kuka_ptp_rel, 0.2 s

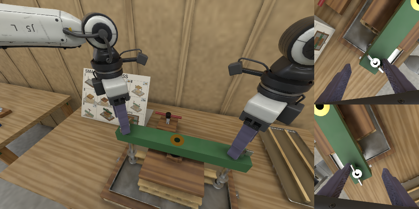R joints 108 57 -88 121 108 -100 28, 364 -231 998, 0 -1 -100, 62 -79 0, 75. L joints 123 28 -111 97 -62 83 -1, 450 116 999, 0 -1 -100, -88 -47 1, 75. Torso joints 316. Base. Head 0 38. Camera 156 0 1298, 79 0 -61, 0 -100 0

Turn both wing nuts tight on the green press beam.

R: PTP_REL {A1 0.19, A2 -1.19, A3 -1.65, A4 -4.62, A5 -1.31, A6 0.73, A7 -6.05}
R: GRIP(75.1)
L: PTP_REL {A1 0.10, A2 2.80, A3 -0.92, A4 -0.09, A5 -1.01, A6 0.36, A7 -0.62}
